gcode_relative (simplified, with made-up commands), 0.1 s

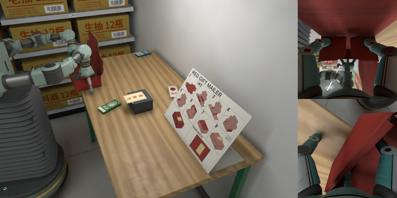R 539 44 17, -1 3 -100, -26 97 3, 126, tips 0 -76 147, 56 36 148, -60 37 148. L 468 279 56, 20 -72 -67, 74 56 -37, 95, tips 0 55 147, 48 -28 147, -48 -28 147. Base. Camera 680 -1291 828, 15 80 -58, 98 -18 0

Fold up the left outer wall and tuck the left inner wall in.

T1 G91 G1 X0.0 Y0.0 Z0.0 A0.0 B0.0 C0.0 S137.2
T1 M100 (index) 1.9 0.4 -0.3
T1 M100 (middle) -1.1 0.0 -0.4
T2 G91 G1 X0.0 Y0.0 Z0.0 A0.0 B0.0 C0.0 S76.9
T2 M100 (thumb) 0.0 1.5 0.0
